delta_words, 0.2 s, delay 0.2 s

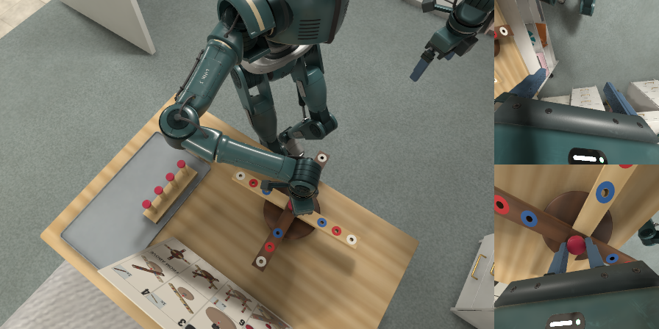R 119 873 264, 0 100 -1, -16 1 99, 33. L 459 654 561, 0 100 0, 83 0 56, 110. Base. Camera 965, -2 91 40, 100 2 0

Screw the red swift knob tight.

R away 1 ccw 1 open 15 L right 0 B500500500
